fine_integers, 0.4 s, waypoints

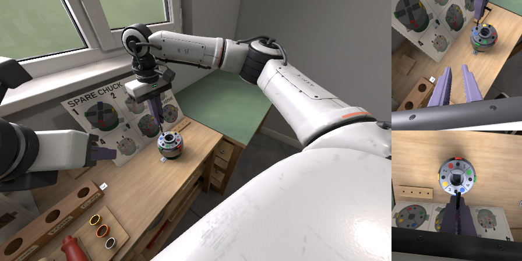R 530 -142 173, 2 1 -100, -25 97 0, 5. L 407 35 242, 47 -27 -84, -50 -87 0, 23. Base. Camera 137 -46 504, 58 -39 -71, -56 -83 0
52971,-14210,17342,-3980,30994,81,460,40701,3497,24205,27800,-7449,8278,2250,0,0,0

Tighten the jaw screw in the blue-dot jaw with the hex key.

53024,-14488,15542,-4122,30969,71,0,40652,3497,24238,27802,-7447,8276,2250,-13,-1,1
